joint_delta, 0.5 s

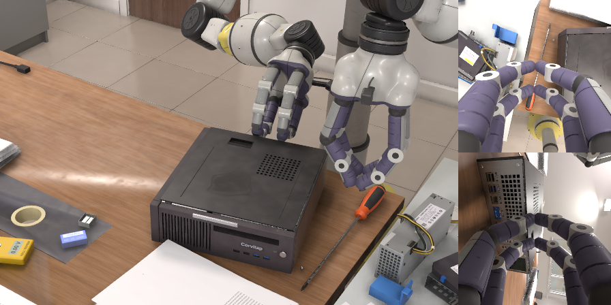R joints 37 4 -67 100 -28 -62 61, 788 195 114, 92 34 -20, 19 7 98, 0, tips 29 -9 233, 29 10 233, -29 9 232, -29 -10 231. L joints 77 38 -60 72 -115 100 -47, 908 477 184, 17 5 -98, 29 -96 0, 0, tips 29 12 234, 29 -10 234, -29 -13 234, -29 10 234. Torso joints 590. Camera 1924 924 930, -67 -50 -55, -61 79 2

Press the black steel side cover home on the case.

R488512492539495476496500t500511496i500482492m500484494r500515494 L517421486434512523529500t500498499i500503499m500502499r500497499
